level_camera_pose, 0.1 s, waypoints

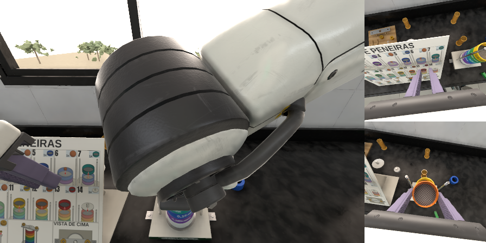R -5 259 197, 1 86 50, 100 0 -2, 81. L -276 245 189, 0 93 36, 100 0 -1, 25. Base. Head -9 30. Camera 1374, 0 50 87, 100 0 0
R499565299501586550600500498081 L431561297500593536600500499025 B500500500 E500500

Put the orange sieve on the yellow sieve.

R498567306502587550600500498076 L431561297501593536600500498025 E500501
